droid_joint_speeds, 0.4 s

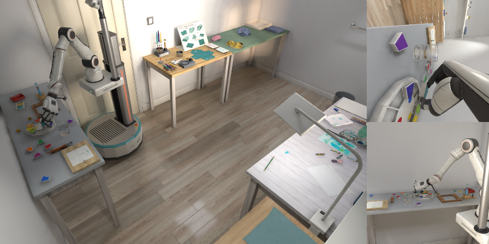R joints -25 25 116 -22 -25 -34, 687 310 73, 75 -10 -66, 15 99 2, 22, tips 22 36 176, 22 95 178, 9 64 90, -15 60 80, -31 59 72. Torso joints 508. Base. Camera 1028 1972 1196, -58 -51 -64, -66 75 0

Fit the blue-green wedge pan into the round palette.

[0.01, 0.13, -0.18, -0.07, 0.06, 0.05, 0.95, 0.000, 0.000, 0.000, 0.000, 0.000, 0.000, 0.000, 0.000, 0.000, 0.000, 0.000, 0.000, 0.000, 0.000, 0.000, 0.000, 0.000, 0.000, 0.000]
